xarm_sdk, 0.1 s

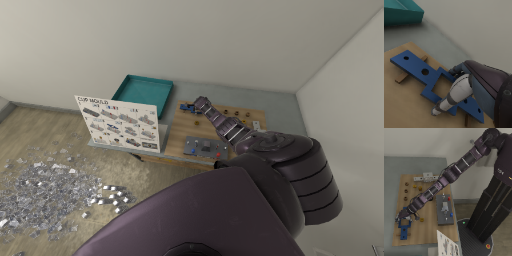R 568 -314 30, 5 7 -100, 80 -60 0, 81, tips 12 -10 103, 17 85 105, 3 90 105, -10 90 102, -24 87 86. Base. Head -28 62. Camera 108 -33 749, 41 -22 -88, -47 -88 0
arm.set_servo_cartesian([568.2, -314.3, 29.6, 180.0, -5.2, 53.1])
arm.set_gripper_position(850)
arm.move_thumb(12.4, -9.6, 103.5)
arm.move_index(17.4, 85.5, 105.4)
arm.move_middle(3.3, 89.7, 105.4)
arm.move_ring(-10.5, 89.9, 102.1)
arm.move_little(-23.5, 87.4, 85.8)
base.move(0.0, 0.0, 0.0)
head.move(-27.9, 62.0)

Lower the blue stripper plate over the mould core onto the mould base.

arm.set_servo_cartesian([568.0, -314.5, 29.5, 180.0, -5.2, 53.1])
arm.set_gripper_position(753)
arm.move_thumb(12.4, -1.7, 104.5)
arm.move_index(17.9, 83.7, 105.5)
arm.move_middle(3.3, 84.7, 105.4)
arm.move_ring(-10.5, 85.0, 102.1)
arm.move_little(-23.5, 84.4, 87.8)
